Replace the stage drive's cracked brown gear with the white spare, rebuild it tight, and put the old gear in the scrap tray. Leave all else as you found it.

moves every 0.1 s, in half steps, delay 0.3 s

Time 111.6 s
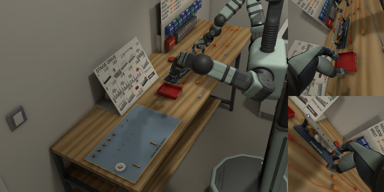C538 R571767695500600499421501562034t513516604i520563606m505563605r492534555e638669693 L531767629500600500516500401036t513485604i520437605m506436605r491466556e548688542

B505498454
B503499469
B502499485
hold
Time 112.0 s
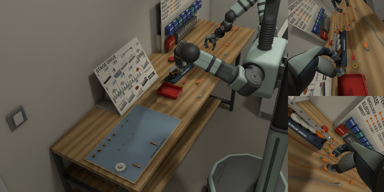C538 R592767710500600499435501576034t513516604i520563606m505563605r492534555e657669695 L539767653499600500496500400036t513485604i520437605m506436605r491466556e539687564

hold
hold
hold
hold
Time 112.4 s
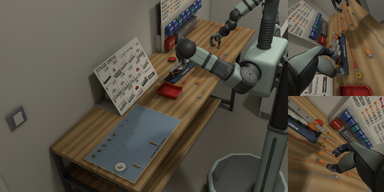C538 R598767714500600499439501580034t513516604i520563606m505563605r492534555e662669694 L543767660499600500490500400036t513485604i520437605m506436605r491466556e537687571

hold
Le487524495
Le477540489
Le475548490
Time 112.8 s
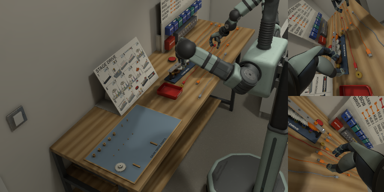C538 R598767714500600499439501579034t513516604i520563606m505563605r492534555e662669695 L542767660499600500490500400036t513485604i520437605m506436605r491466556e537688571

Le479548492
Le480550496
Le484548499
L503496505500494500500t500503500i500497500m500497500e491538509
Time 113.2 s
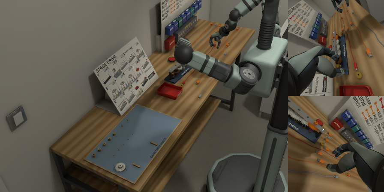C538 R598767714500600499439501579034t513516604i520563606m505563605r492534555e662669695 L542766660500600501490501400036t513485604i520437605m506436605r491466556e534694569

L501486526500474500500e504512531
L502478550500456500500e519490559
L503484576500448500500e535484587
L504496591500444500500e548496610
